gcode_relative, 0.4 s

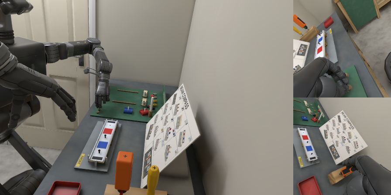R 520 -342 328, 0 0 -100, 63 78 0, 96, tips 15 -12 123, 21 106 124, 4 106 125, -13 107 122, -28 104 102. L 339 228 43, 1 0 -100, -37 93 0, 0, tips 15 -39 125, 24 -55 125, 6 -54 126, -10 -41 63, -21 -39 57. Base. Camera 846 -651 593, -23 87 -43, 94 31 11

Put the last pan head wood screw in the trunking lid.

T2 G91 G1 X3.4 Y-3.4 Z29.4 A0.3 B0.1 C-0.6 S0.1
